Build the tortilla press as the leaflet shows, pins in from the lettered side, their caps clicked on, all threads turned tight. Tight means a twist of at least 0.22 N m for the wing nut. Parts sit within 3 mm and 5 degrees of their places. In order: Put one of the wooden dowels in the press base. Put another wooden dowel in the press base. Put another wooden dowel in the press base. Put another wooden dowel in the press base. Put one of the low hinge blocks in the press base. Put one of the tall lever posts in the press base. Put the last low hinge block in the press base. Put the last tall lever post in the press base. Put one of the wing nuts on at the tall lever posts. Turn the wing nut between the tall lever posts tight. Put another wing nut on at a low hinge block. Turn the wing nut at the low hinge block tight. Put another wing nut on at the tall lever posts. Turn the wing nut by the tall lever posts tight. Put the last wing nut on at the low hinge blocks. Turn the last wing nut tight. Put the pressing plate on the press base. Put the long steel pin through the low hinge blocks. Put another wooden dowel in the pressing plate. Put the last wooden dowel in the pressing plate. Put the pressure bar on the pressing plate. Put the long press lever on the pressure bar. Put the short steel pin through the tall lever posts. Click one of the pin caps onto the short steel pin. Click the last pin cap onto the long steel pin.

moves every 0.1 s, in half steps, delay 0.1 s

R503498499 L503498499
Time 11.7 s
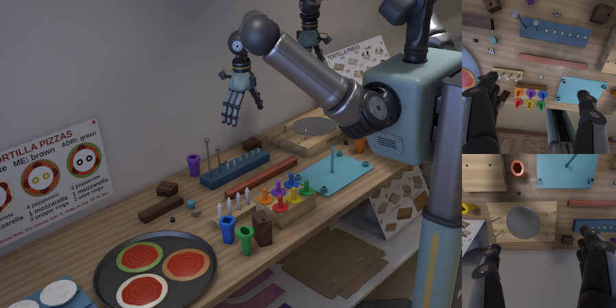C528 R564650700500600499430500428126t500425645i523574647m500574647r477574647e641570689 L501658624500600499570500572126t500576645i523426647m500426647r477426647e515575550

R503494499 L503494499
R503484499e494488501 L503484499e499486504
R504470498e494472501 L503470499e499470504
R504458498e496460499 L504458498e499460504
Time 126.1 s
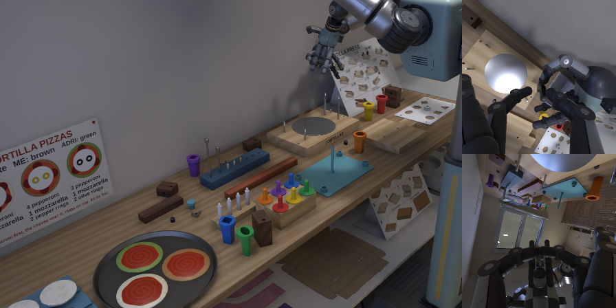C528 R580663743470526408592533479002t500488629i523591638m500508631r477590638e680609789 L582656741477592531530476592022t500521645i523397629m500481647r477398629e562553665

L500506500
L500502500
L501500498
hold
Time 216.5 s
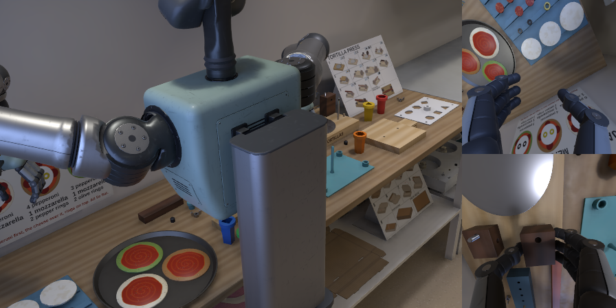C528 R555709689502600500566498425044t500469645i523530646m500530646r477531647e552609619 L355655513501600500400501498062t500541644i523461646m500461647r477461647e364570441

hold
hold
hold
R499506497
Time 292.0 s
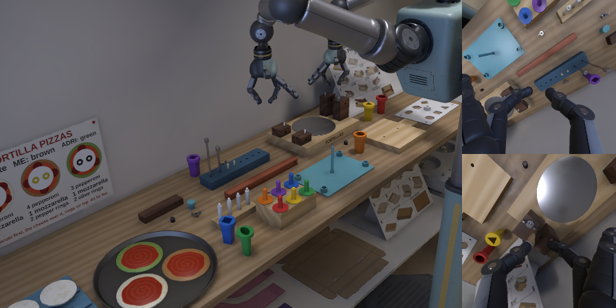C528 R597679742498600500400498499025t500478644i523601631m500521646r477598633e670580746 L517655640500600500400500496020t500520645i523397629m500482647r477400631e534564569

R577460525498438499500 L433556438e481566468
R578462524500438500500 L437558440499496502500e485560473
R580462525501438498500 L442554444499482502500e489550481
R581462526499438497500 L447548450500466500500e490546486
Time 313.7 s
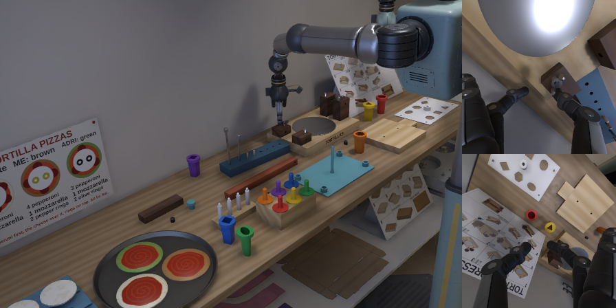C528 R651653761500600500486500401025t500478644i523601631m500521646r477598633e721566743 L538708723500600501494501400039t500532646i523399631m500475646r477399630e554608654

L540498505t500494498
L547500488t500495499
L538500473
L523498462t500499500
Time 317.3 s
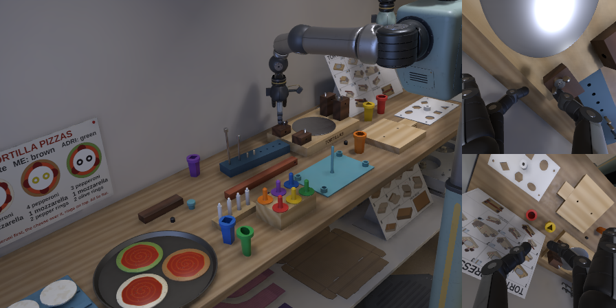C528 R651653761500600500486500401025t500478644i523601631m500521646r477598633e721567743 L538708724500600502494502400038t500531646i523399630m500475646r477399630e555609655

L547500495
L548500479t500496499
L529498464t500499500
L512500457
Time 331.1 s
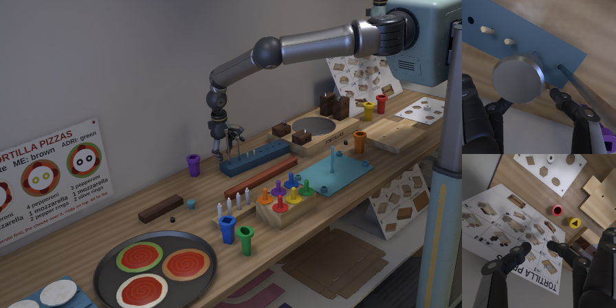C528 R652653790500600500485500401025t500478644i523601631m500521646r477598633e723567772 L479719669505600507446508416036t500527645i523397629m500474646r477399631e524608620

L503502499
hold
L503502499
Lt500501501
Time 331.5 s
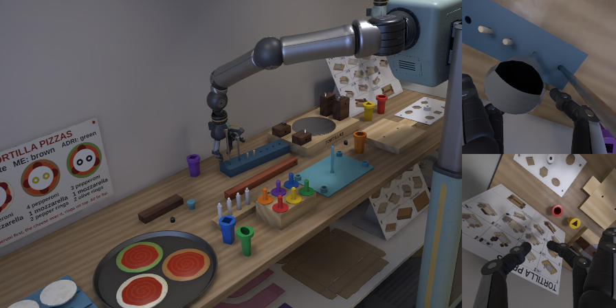C528 R652653790500600500485500401025t500478644i523601631m500521646r477598633e723567772 L479719669504600507446508416036t500527644i523397629m500474646r477399631e524608620

hold
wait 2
L499500502t500506501m500496500
L497498505t500510500m500493500
L497494508t500512500m500490500
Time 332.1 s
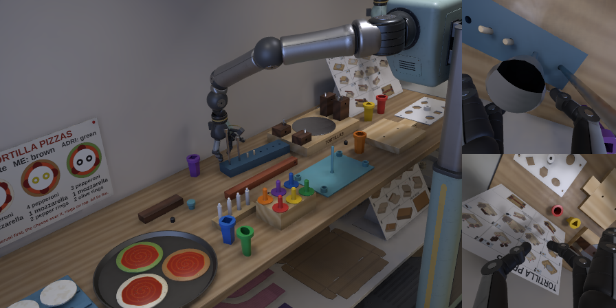C528 R652653790500600500485500401025t500478644i523601631m500521646r477598633e723567772 L479719670504600507446508416040t500530645i523397629m500472646r477399631e524608621

L498488506t500511499m500489500
L501474503t500511500m500488500
L503460499t500511500m500488500
L503454499t500512500m500488500
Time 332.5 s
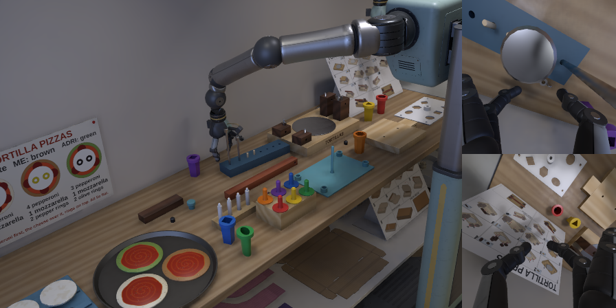C528 R652653790500600500485500401025t500478644i523601631m500521646r477598633e723567772 L478716671504600507446508416065t500542645i523397629m500459647r477399631e523606620

L503454499
L503454499
L503454499
L502452501e499472502
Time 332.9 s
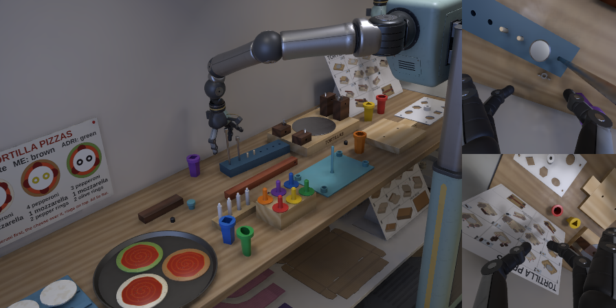C528 R652653790500600500485500401025t500478644i523601631m500521646r477598633e723567772 L478706671504600507446508416084t500552645i523397629m500450647r477399631e523601617

L503450499
L504440498
L504426498
L503408499
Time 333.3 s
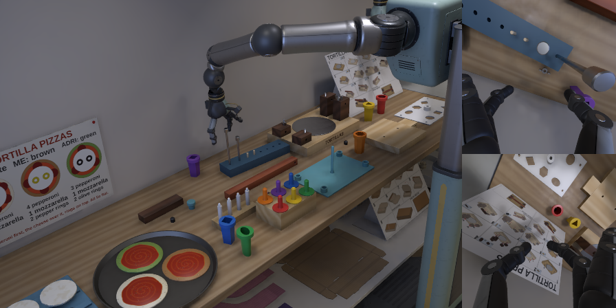C528 R652653790500600500485500401025t500478644i523601631m500521646r477598633e723567772 L478694671504600507446508416085t500552645i523397629m500450647r477399631e524594615

L506396499
L512392501498492499500
L522402503498482499500e509450494
L545450509497464501500e508464484
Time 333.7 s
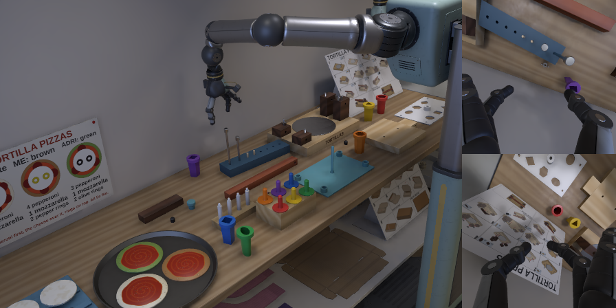C528 R652653790500600500485500401025t500478644i523601631m500521646r477598633e723566772 L479672671504600507449508414085t500552645i523397629m500450647r477399631e525584611

L570506511497446501500e502500475
L574550512498438499500e498522477
L565576510498436499500
L559588509498436499500
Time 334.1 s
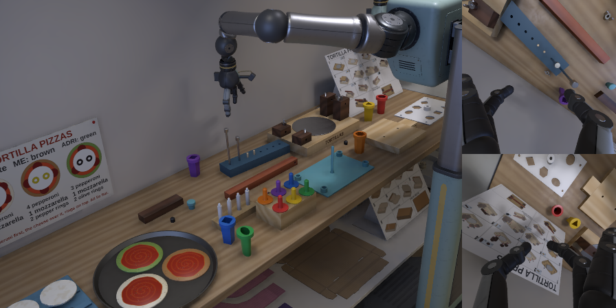C528 R652652790500600500485500401025t500478644i523601631m500521646r477598633e723567772 L494678674500600505493505400085t500552645i523397629m500450647r477399631e525587606

L557588509498436499500
L557590509498436499500
L554590510498438499500
L552588509498444499500
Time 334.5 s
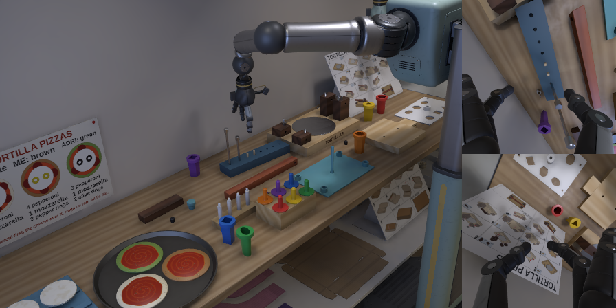C528 R652653790500600500485500401025t500478644i523601631m500521646r477598633e723567772 L506698676499600502539503408085t500552645i523397629m500449647r477399631e524596609

L546584507498454499500
L531564504501474498500
L516540501
L506520499
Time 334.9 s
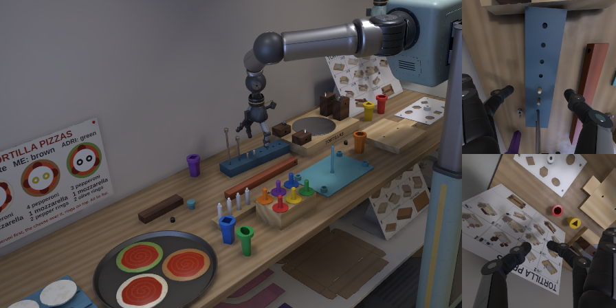C528 R652653790500600500485500401025t500478644i523601631m500521646r477598633e723567772 L513712678499600501558502419085t500552645i523397629m500449647r477399631e523604613

L502508497500500500500
L501502498
hold
hold
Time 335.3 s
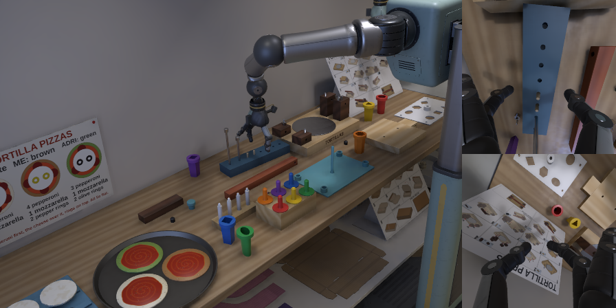C528 R652653790500600500485500401025t500478644i523601631m500521646r477598633e723567772 L513714677499600501558502419085t500552645i523397629m500449647r477399631e523604613

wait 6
L502500501
hold
hold
hold
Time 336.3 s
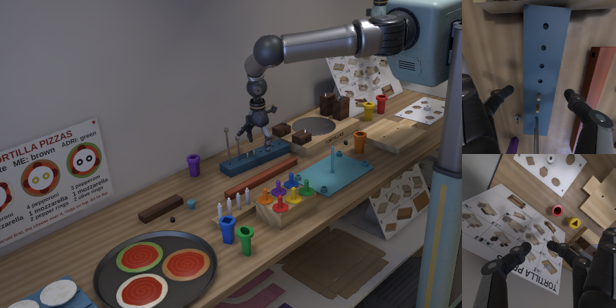C528 R652653790500600500485500401025t500478644i523601631m500521646r477598633e723567772 L513714678499600501558502419085t500552645i523397629m500449647r477399631e523605613

L502516497
L501534496
L499538494
L498530496500500500500
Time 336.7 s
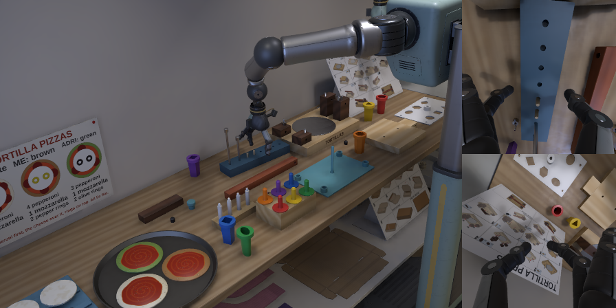C528 R652653790500600500485500401025t500478644i523601631m500521646r477598633e723567772 L513721677499600501558501419085t500552645i523397629m500449647r477399631e524607615

L502526497
L501518498
L501510498
hold
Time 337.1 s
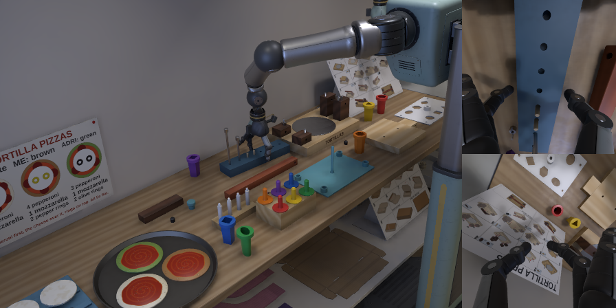C528 R652653790500600500485500401025t500478644i523601631m500521646r477598633e723567772 L513724677499600501558501419085t500552645i523397629m500449647r477399631e524610616

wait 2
Lt500494500m500504500r500498498
Lt500492500m500505500
Lt500494500m500505500
Lt500498500m500505500
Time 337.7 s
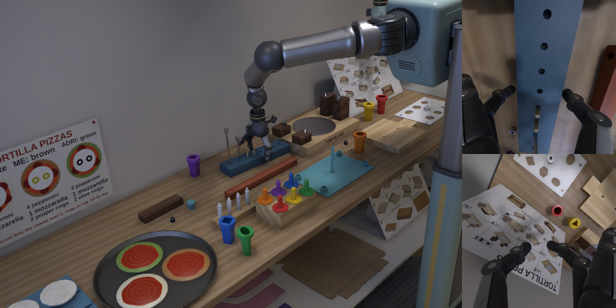C528 R652653790500600500485500401025t500478644i523601631m500521646r477598633e723567772 L513725677499600501558501419075t500546645i523397629m500454646r477400632e524610616

Lm500505500
Lt500499500m500505500
Lt500498500m500505500
Lt500497500m500505500
Lt500496500m500501500
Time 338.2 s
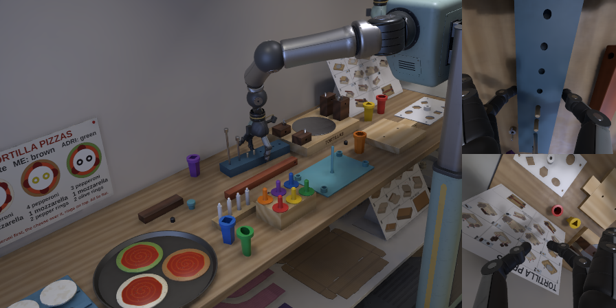C528 R652653790500600500485500401025t500478644i523601631m500521646r477598633e723567772 L512724677499600501558501419068t500545645i523397629m500459647r477400632e524610616

Lt500496500m500499500
Lt500497500m500506500
Lt500490499i500503502m500519497r500500499
Lt500483498i500506505m500530494r500503502
Lt500480497i500506505m500532492r500505504
L499498494t500478497i500506505m500532492r500505504
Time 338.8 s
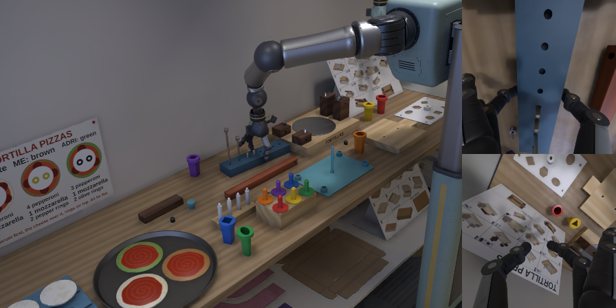C528 R652653790500600500485500401025t500478644i523601631m500521646r477598633e723567772 L512725677499600501558501419064t500543645i523402633m500461646r477406637e524610616

L492498487t500478496i500506505r500503502
L484498477i500507505r500502502
L477498473500498500500i500507505r500502501e499494494
L474498470500496500500
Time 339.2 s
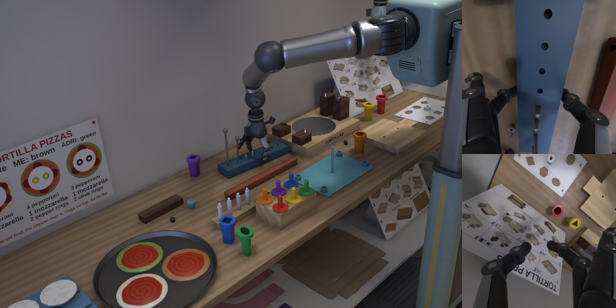C528 R652653790500600500485500401025t500478644i523601631m500521646r477598633e723567772 L510725674500600501558501419064t500543645i523410639m500461646r477410639e524609614

L472498469500494500500
L472498467500494500500
L472498467500494500500
L473498465
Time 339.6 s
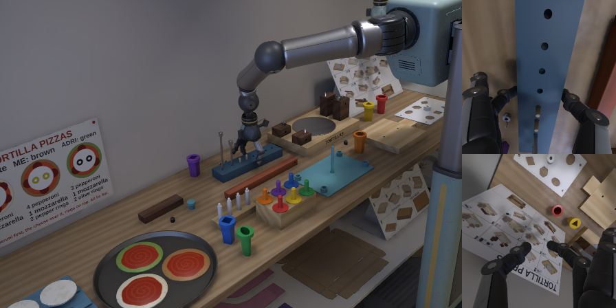C528 R652653790500600500485500401025t500478644i523601631m500521646r477598633e723566772 L503725668500600501562501421064t500542645i523412641m500461646r477415643e524609609

L474498468499496502500
L472498467499494502500
L474498468500494500500
L474498470502494501500
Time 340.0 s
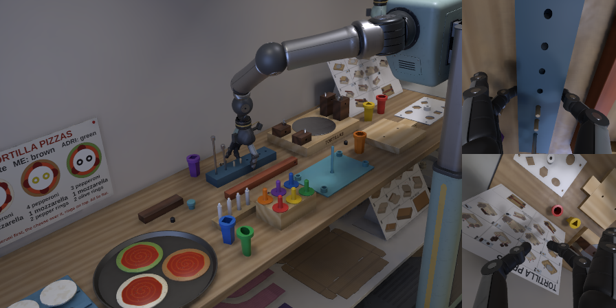C528 R652653790500600500485500401025t500478644i523601631m500521646r477598633e723566772 L497725661499600501564501424064t500542645i523412641m500461646r477415643e525609605

L477498473
L481498478499496502500
L490498486
L497498493
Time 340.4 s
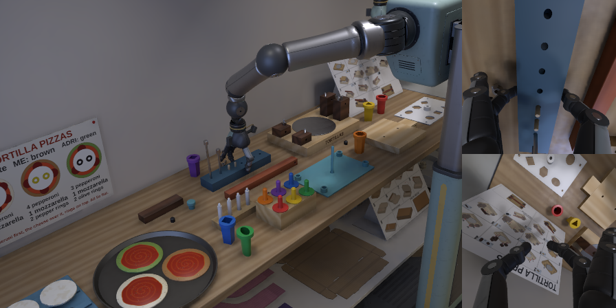C528 R652653790500600500485500401025t500478644i523601631m500521646r477598633e723566772 L493725657499600501566502425064t500542645i523412641m500461646r477415643e525609603

L498498496
L499498497
hold
hold
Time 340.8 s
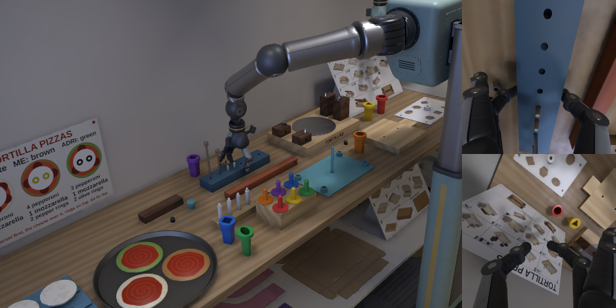C528 R652653790500600500485500401025t500478644i523601631m500521646r477598633e723566772 L493725656499600501566502425064t500542645i523412641m500461646r477415643e525609603

Lt500489499m500517498r500498499
Lt500501500m500501500r500499500
Lm500499500
hold
